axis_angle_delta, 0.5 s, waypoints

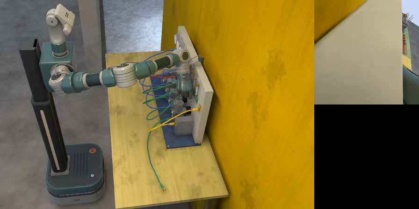R 701 -210 231, 17 13 -98, -5 -99 -14, 1, tips 19 36 106, 21 57 108, 7 45 62, -10 43 56, -22 42 51. Base. Camera 310 -1386 1295, 14 72 -68, 99 -15 5

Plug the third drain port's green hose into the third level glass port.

position: 1.2 0.1 0.0; rotation: 0.17 -0.39 -0.91 1.0; gripper: 0.1; thumb: 0.3 1.6 -0.9; index: 0.1 -1.5 -1.0; middle: 0.0 0.0 0.1; ring: 0.0 0.0 0.0; little: 0.0 0.0 0.0
base: 0.0 0.0 0.0
